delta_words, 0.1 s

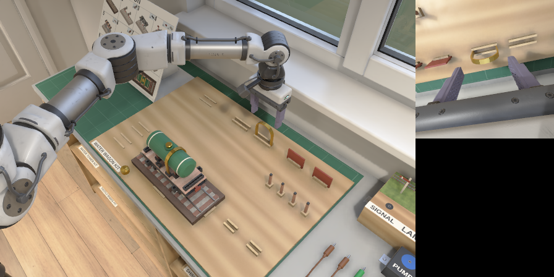R 132 697 687, 0 100 0, -67 0 74, 77. Base. Camera 817, -4 75 66, 100 5 0

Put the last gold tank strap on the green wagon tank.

R down 9 tipaway 0
